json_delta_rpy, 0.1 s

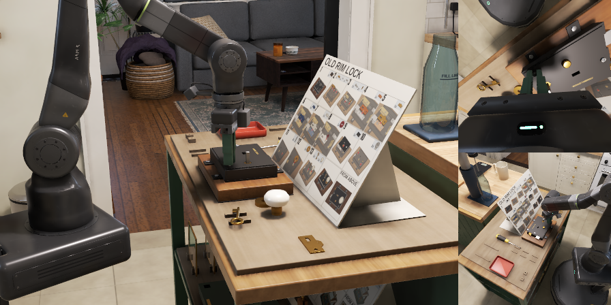R 367 -241 89, 0 0 -100, 80 60 -1, 8. Base. Camera -429 -1302 542, 57 76 -31, 80 -61 -2

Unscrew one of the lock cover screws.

{"arm": {"position": {"x": -0.2, "y": -0.3, "z": -1.1}, "rotation": {"roll": 0.0, "pitch": 0.0, "yaw": 0.3}, "grip": 0.00}}
